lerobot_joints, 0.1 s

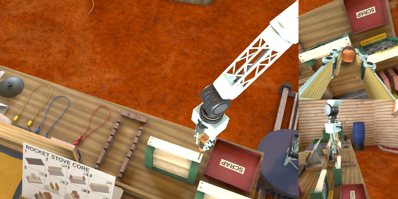R joints -45 41 101 0 37 163, 583 554 382, 0 0 -100, -88 48 0, 29. Torso joints 334. Base. Camera 539 1312 1822, 20 -51 -84, -93 -36 0
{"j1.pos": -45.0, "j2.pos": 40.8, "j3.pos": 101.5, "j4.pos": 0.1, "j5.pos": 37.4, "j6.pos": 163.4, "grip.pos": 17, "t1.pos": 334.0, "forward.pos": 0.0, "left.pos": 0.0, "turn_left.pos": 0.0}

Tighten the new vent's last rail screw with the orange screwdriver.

{"j1.pos": -45.0, "j2.pos": 40.6, "j3.pos": 101.6, "j4.pos": 0.1, "j5.pos": 37.5, "j6.pos": 160.9, "grip.pos": 13, "t1.pos": 333.8, "forward.pos": 0.0, "left.pos": 0.1, "turn_left.pos": 0.0}
